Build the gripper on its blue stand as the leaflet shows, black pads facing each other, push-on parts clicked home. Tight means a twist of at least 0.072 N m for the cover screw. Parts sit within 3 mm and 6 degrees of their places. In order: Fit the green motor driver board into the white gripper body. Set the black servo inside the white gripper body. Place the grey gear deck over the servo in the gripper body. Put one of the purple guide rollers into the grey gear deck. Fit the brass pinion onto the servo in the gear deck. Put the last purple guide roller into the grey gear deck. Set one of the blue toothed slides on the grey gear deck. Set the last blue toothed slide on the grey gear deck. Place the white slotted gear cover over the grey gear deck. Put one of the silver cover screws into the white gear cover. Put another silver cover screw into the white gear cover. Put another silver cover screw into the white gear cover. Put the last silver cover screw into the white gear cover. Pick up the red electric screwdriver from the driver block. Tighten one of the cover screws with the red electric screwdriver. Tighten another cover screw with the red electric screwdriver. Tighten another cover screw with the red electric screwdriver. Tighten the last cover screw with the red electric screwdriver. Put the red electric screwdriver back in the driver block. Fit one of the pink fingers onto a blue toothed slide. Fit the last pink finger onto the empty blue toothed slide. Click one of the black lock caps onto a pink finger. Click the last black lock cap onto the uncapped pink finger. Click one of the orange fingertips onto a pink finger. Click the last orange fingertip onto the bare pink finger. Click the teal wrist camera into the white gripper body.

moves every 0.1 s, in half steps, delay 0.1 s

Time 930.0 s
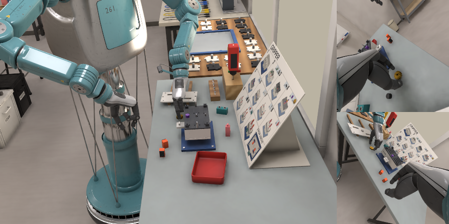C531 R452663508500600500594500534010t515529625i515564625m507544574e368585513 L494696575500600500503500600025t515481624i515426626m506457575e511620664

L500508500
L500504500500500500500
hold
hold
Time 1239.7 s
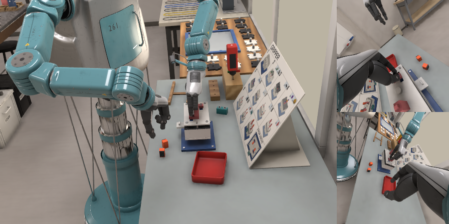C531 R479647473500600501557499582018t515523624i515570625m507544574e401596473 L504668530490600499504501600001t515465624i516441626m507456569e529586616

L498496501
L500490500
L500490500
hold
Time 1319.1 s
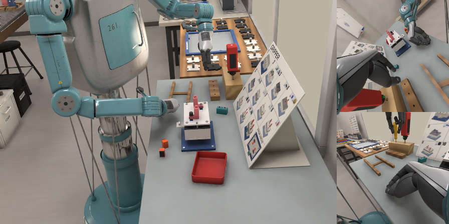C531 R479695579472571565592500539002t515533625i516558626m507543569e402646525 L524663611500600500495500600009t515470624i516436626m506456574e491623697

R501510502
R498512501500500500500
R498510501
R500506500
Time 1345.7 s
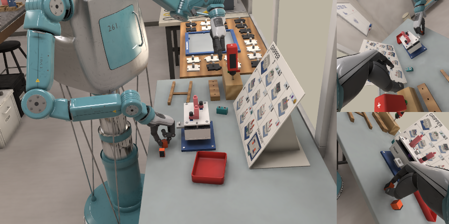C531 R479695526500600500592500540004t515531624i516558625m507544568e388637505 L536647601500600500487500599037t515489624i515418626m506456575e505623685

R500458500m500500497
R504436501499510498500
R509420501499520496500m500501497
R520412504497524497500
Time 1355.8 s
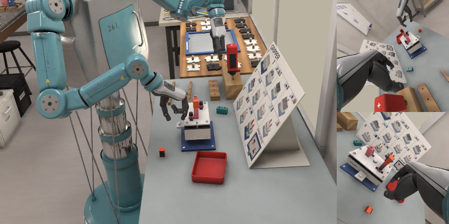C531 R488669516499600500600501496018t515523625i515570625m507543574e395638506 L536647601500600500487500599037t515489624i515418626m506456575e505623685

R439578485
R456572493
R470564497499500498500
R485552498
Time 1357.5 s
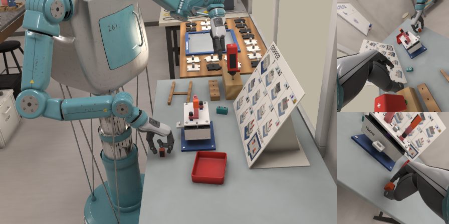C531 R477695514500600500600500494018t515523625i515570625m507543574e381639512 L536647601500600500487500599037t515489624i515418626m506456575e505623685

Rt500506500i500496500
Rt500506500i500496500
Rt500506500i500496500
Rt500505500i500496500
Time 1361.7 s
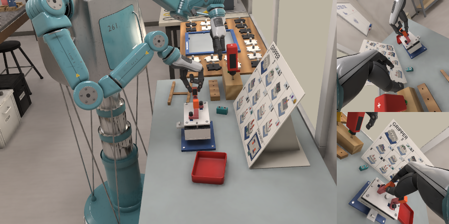C531 R509656548505600499600495495003t515535624i516562625m507545564e424638516 L536647601500600500487500599037t515489624i515418626m506456575e505623685

hold
R500502500499502498500
hold
R501502502
R500504500
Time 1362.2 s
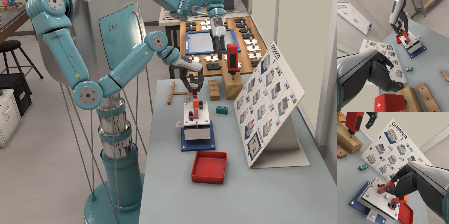C531 R509656548506600499600494494003t515535624i516562625m507545564e424639517 L536647602500600500487500599037t515489624i515418626m506456575e505623685

R500504500
R500504500
hold
hold
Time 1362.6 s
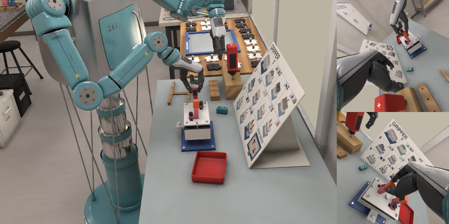C531 R509657548506600499600494494003t515535624i516562625m507545564e423639517 L536647601500600500487500599037t515489624i515418626m506456575e505623685

R500504500
hold
R500504500
R500504500
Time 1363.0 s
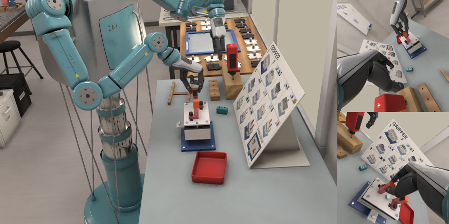C531 R509657548506600499600494494003t515535624i516562625m507545564e423639517 L536647602500600500487500599037t515489624i515418626m506456575e505623685

hold
hold
R500506500
R500508500
R499510498
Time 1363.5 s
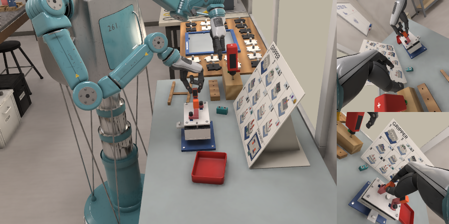C531 R509657548506600499600493494003t515536624i516562625m507545564e423639517 L536647602500600500487500599037t515489624i515418626m506456575e505623685

R499514498
R499518498
R499520498
R499524498
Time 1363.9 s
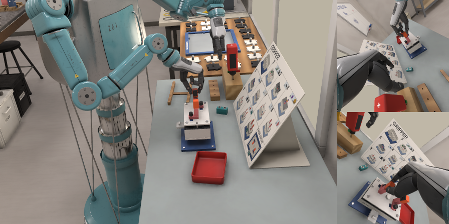C531 R509658548507600499600493494003t515536624i516562625m507545564e422639517 L536646602500600500487500599037t515489624i515418626m506456575e505623685

R499528498
hold
hold
hold
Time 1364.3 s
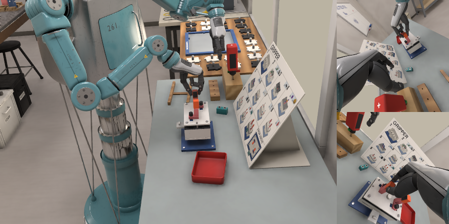C531 R509659548507600499600493494003t515535624i516562625m507545564e422639517 L536647602500600500487500599037t515489624i515418626m506456575e505623685

R499512498t502519493i503481493m500501499
R498504499t501515495i502485495
R500500500t501512496i502487496
R500496500t501510497i502489497
R500494500t501509497i501491497
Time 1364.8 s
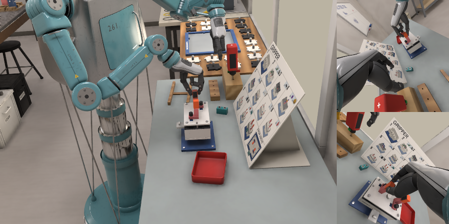C531 R509659548506600499600494494004t515535624i515562625m507546563e422639517 L536647601500600500487500599037t515489624i515418626m506456575e505623685

R500494500t501508498i501492498
hold
Rt501507498i501492498
Ri501493498m500499500
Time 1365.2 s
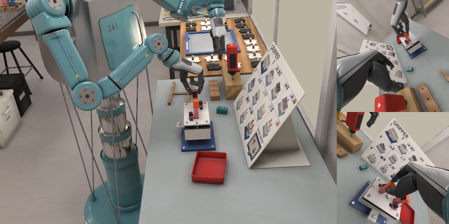C531 R509658548506600499600494494004t515534624i515563625m507545563e423639517 L536647601500600500487500599037t515489624i515418626m506456575e505623685

Rt501506498m500499501
hold
R500500500500498500500
R501502502m500500501
R502502501500498500500i501494498
hold
R500502500t500506499
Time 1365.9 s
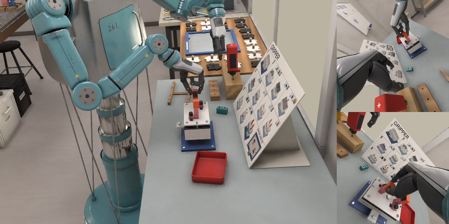C531 R509658548506600499600494496004t515534624i515563625m507545564e423639517 L536647602500600500487500599037t515489624i515418626m506456575e505623685

R498504501t500504499i501495499
Rt500501500i500498500
R500502500t500499500i500501500
Rt500499500i500501500
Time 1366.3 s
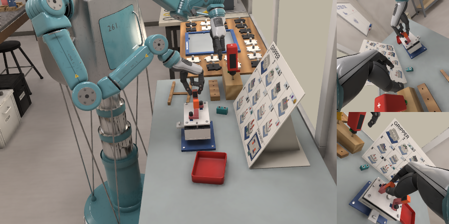C531 R509659548506600499600494495006t515533624i515564625m507545564e423639517 L536647602500600500487500599037t515489624i515418626m506456575e505623685

Rt500498500i500502500
Rt500498500i500503500
Rt500498500
Rt500496500i500501500m500500502
Ri500499500m500499506
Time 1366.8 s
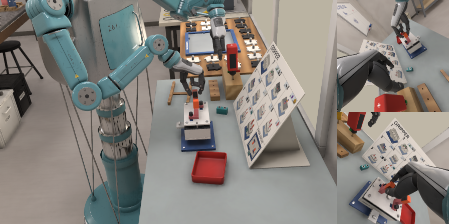C531 R509659548506600499600494496010t515531624i515567625m507545564e423639517 L536647601500600500487500599037t515489624i515418626m506456575e505623685

Ri500499500m499500506
Rm499501504
Rm500500502
Rm500500502
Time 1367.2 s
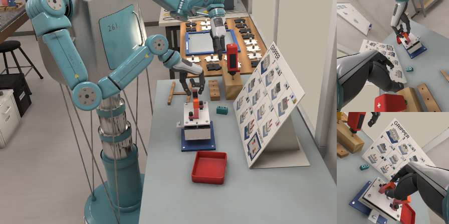C531 R509659548506600499600494495012t515528624i515566625m506544571e423639517 L536647601500600500487500599037t515489624i515418626m506456575e505623685

Rm500500502
Rm500500502
R500496500m500500502 L499502498
R500480500 L500510494500492500500
R499464498 L500520487500484500500
R491464490501496502500 L500530481500478500500
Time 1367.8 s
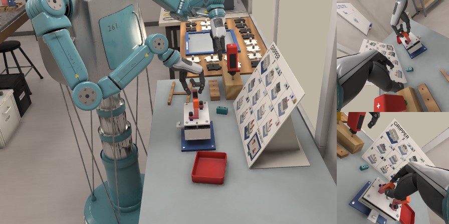C531 R509656548506600499600494495012t515528624i515566625m506544573e424638517 L536648601500600500483500598037t515489624i515418626m506456575e504624684

R479472479501492502500 L501536475500472500500
R462486464501490502500 L501542470500468500500
R444500448499486502500 L501546468500466500500
R430512436499482504500 L501546468499464498500
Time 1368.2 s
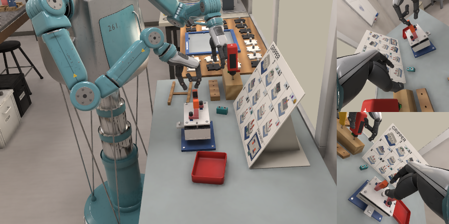C531 R503651543505600500600495502012t515528624i515566625m506544574e417637509 L536656595499600500462499593037t515489624i515418626m506456575e500631679

R424518429501480504500 L500546466499464498500
R421522428501480504500 L500546466499464498500
R420524430499480504500 L501546468500464500500
R420524430499480504500 L499546469500466500500
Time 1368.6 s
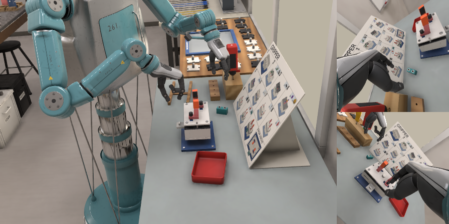C531 R486655528503600500599497516012t515528624i515566625m506544574e395631496 L536666588500600500439500579037t515489624i515418626m506456575e492639669

R420524430501480502500 L501546468499466498500
R423524434501482502500 L501546470501464498500
R429522440499484502500 L499546471502466499500
R440518447499486502500 L499546475500468500500
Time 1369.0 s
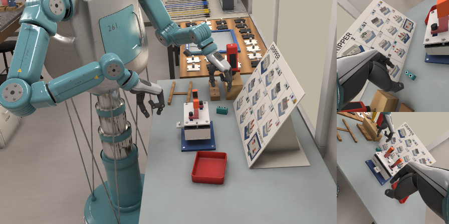C531 R469660514501600500595499530012t515528624i515566625m506544574e375616487 L536676582500600500420500561037t515489624i515418626m506456575e485645659

R451512456501488502500 L500544479499470498500
R463508468501490502500 L500538485499474498500
R471506475501494502500 L500532492500480500500e487504479
R485504486 L501530498500488500500e504498499
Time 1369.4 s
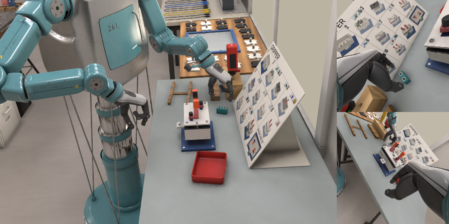C531 R459662506500600500593500538012t515528624i515566625m506544574e367604483 L536685578500600500410500543037t515489624i515418626m506456575e480647652

R494500495500498500500 L502526499e507498504
R500500500 L500518500e503500503
L500506500
hold
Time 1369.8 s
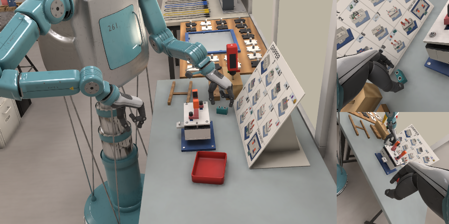C531 R458663505500600500592500539012t515528624i515566625m506544574e366603483 L536690577500600500408500540037t515489624i515418626m506456575e481646652

hold
L499518502500498500500
L499534504
L499530502500498500500
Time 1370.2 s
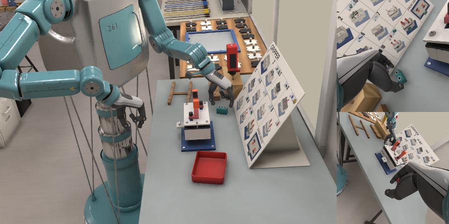C531 R458663505500600500592500539012t515528624i515566625m506544574e366603483 L536692578500600500408500539037t515489624i515418626m506456575e480647652

L500516500
hold
L500502500
Lt500495500i500502500
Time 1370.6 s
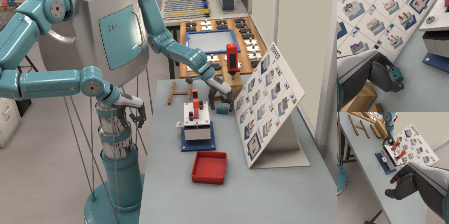C531 R458663505500600500592500539012t515528624i515566625m506544574e366603483 L536695578500600500408500538037t515489624i515418626m506456575e479647652

Lt500493500i500504500
Li500504500
Lt500496500i500505500
Lt500497500i500505500
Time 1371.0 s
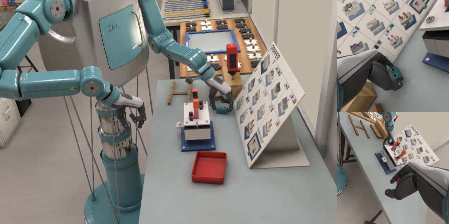C531 R458663505500600500592500539012t515528624i515566625m506544574e366603483 L536696578500600500408500538028t515482624i515422626m506456575e479647652

Lt500497500i500506500
Lt500497500i500506500
Lt501500500i500501500
Lt500497499i500504499m500500499
Lt500494499i500506499m500500497
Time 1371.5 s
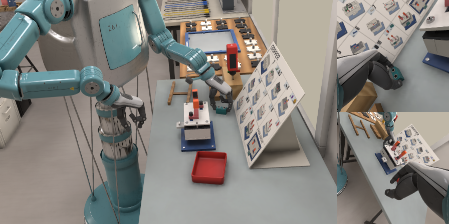C531 R458663505500600500592500539012t515528624i515566625m506544574e366603483 L536695578500600500408500538025t515481624i515426626m506456575e479647652

hold
Lt500494499i500506499m500500497
Li501506499m500500497
Lm500500497
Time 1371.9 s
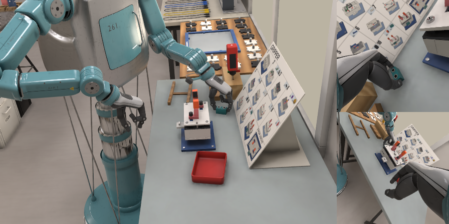C531 R458663505500600500592500539012t515528624i515566625m506544574e366603483 L536696578500600500408500538024t515480624i515427626m506456571e479647652

Lm500500497
L500496500
L500476500m500500497
L498452499500502500500
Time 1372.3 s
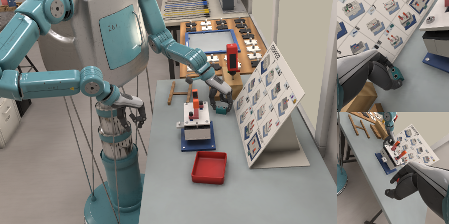C531 R458663505500600500592500539012t515528624i515566625m506544574e366603483 L536695578500600500408500538024t515480624i515427625m506456568e479647652

L491432497500514500500
L482420495500528500500
L469418489500536500500
L457418482501538502500
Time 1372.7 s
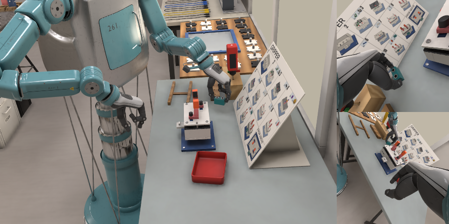C531 R458663505500600500592500539012t515528624i515566625m506544574e366603483 L534682577500600500412500548024t515480624i515427625m506456566e482646654

L448422474499538502500e532488501
L444426469499540502500
L440432462501540502500
L438434456501540502500
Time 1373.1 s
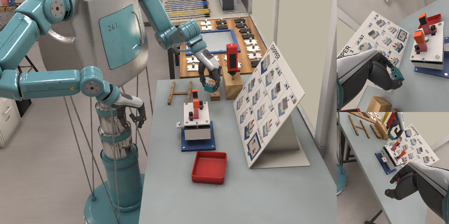C531 R458663505500600500592500539012t515528624i515566625m506544574e366603483 L524665572499600499429500570024t515480624i515427625m506456566e488644655

L438438448501538502500
L437446444501538502500
L436456436500540500500e534482439
L438466429500540500500e554468446
